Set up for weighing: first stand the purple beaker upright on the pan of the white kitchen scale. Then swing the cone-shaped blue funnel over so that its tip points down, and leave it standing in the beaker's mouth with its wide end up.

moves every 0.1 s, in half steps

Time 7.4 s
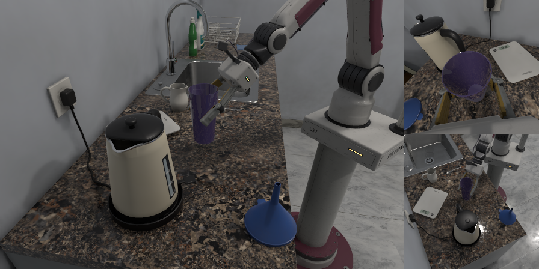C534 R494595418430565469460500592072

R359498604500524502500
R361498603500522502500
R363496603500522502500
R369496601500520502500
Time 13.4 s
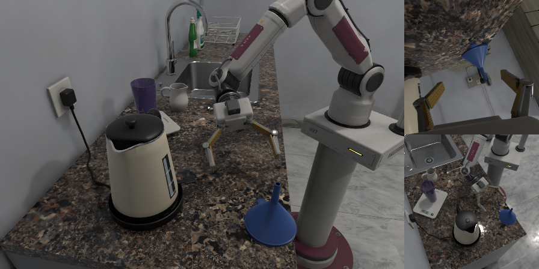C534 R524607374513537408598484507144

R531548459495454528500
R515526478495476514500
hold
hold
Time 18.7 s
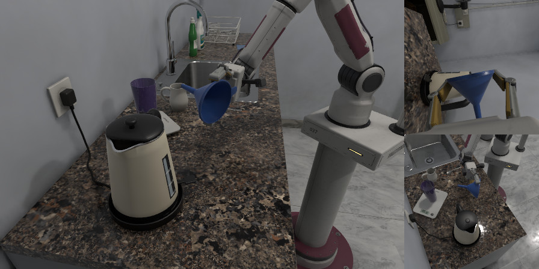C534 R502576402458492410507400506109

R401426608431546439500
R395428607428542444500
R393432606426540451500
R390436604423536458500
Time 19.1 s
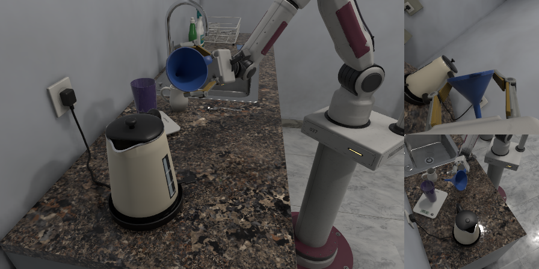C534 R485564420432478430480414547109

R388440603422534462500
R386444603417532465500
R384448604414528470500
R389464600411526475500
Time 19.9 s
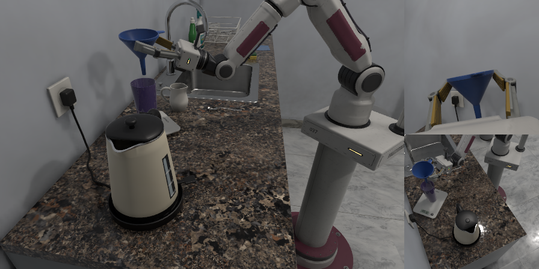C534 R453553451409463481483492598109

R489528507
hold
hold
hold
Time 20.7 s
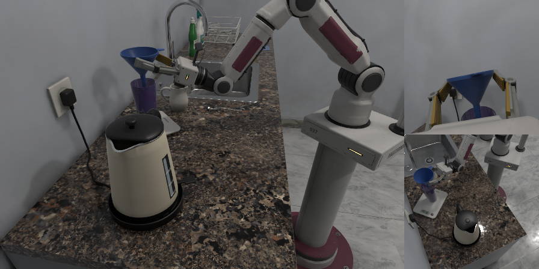C534 R451569453408463485485500599109

R500586500
R500574500
R500556500
R500540500
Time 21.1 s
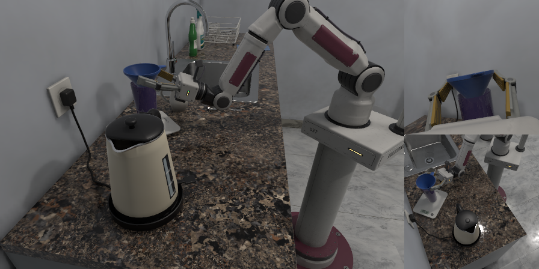C534 R451581453408463485484500599109

R500524500
hold
hold
R500504500500500498500
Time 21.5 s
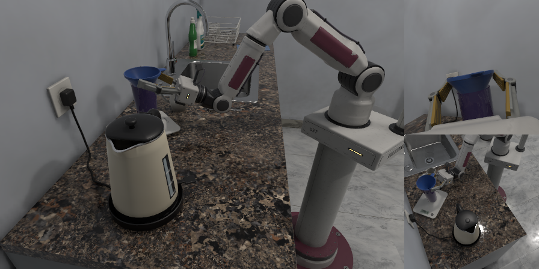C534 R451583453409462486484500599109

hold
hold
R500502500500500500531
hold
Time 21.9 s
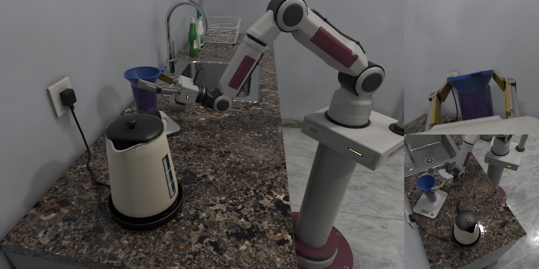C534 R451583453408462486484500599109

hold
hold
hold
hold
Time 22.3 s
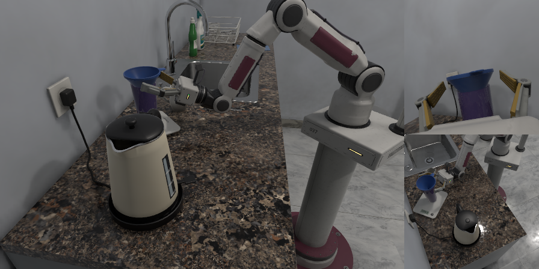C534 R451583453408463486484500599140

hold
hold
R515498502
R539498507
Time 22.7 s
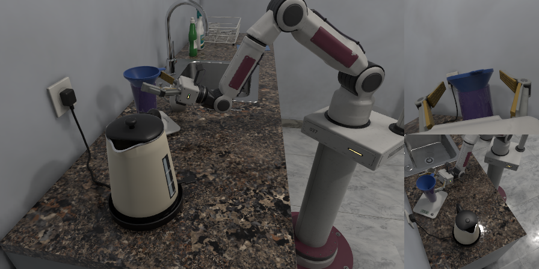C534 R452583453408463486484500599140

R569494511
R595488515
R607478516500500500500
R607474516
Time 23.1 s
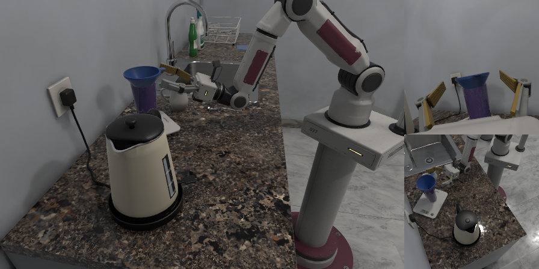C534 R468581456408463486484500599140

R594474513
R575478512
R551484508
hold
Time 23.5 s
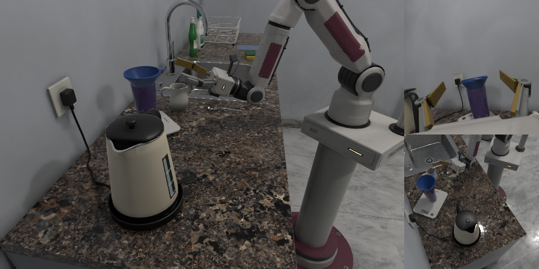C534 R480577458408463486484500599140

hold
hold
hold
hold
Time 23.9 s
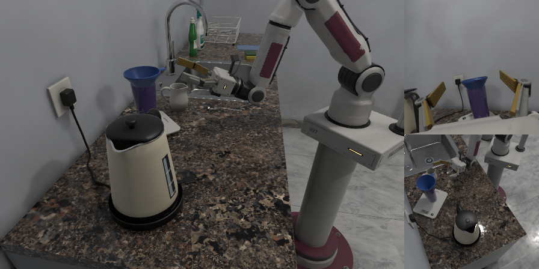C534 R481577458408463486484500599140

hold
hold
hold
hold
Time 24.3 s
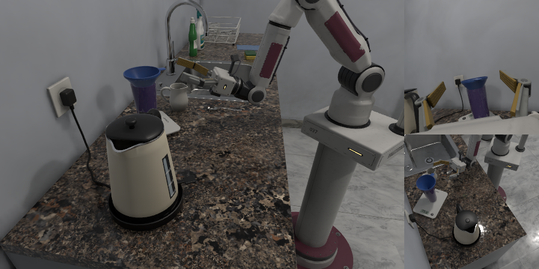C534 R481577458408463486484500599140

done
